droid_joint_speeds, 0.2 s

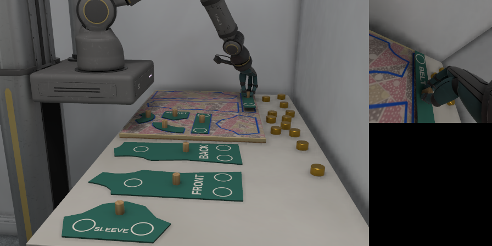R joints -15 55 20 92 37 1 -66, 490 312 43, 0 0 -100, 63 77 0, 9, tips 13 27 104, 18 48 105, 3 48 106. Torso joints 566. Base. Camera 423 -1047 365, -11 94 -31, 99 12 0

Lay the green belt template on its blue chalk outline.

[0.01, 0.01, 0.01, 0.00, -0.01, -0.01, 0.00, 1.00, 0.000, 0.000, 0.000, 0.000, 0.000, 0.000, 0.000, 0.000, 0.000, 0.000, 0.000, 0.000, 0.00]
